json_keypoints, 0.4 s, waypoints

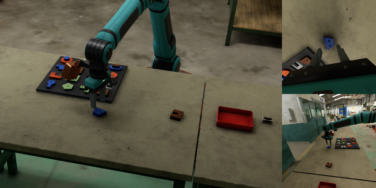R 822 -276 56, 0 -1 -100, 89 -46 0, 48. Camera 2238 -69 1040, -84 -2 -55, -7 100 6
{"arm": {"points": [821.8, -275.1, 176.2, 791.9, -260.2, 56.0, 852.0, -291.7, 56.3]}}

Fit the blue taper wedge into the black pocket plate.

{"arm": {"points": [829.7, -271.2, 140.2, 799.8, -255.0, 20.2, 858.9, -288.3, 20.2]}}
